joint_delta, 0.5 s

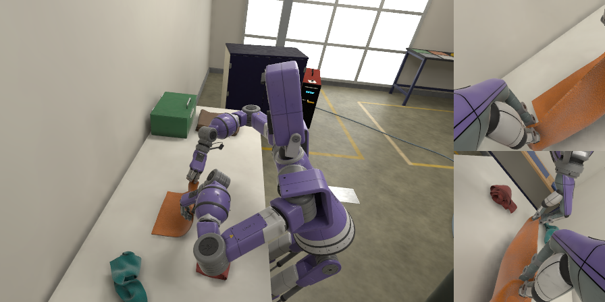R joints 104 69 -84 120 99 -48 -49, 448 -157 147, 28 3 -96, 3 100 4, 0, tips 16 38 125, 22 52 126, 2 48 125, -12 46 122. L joints 96 34 -80 131 40 -101 88, 433 42 133, -2 0 -100, -100 0 2, 0, tips 17 -41 125, 22 -53 126, 3 -45 125, -13 -47 121. Torso joints 419. Base. Camera 318 872 991, -1 -84 -54, -99 -5 9

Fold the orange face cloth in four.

R473469459443515526458500t504539480i495474487m503490494r500501500 L479490512393567556435500t503462479i497525488m503509494r500500500 B500500500
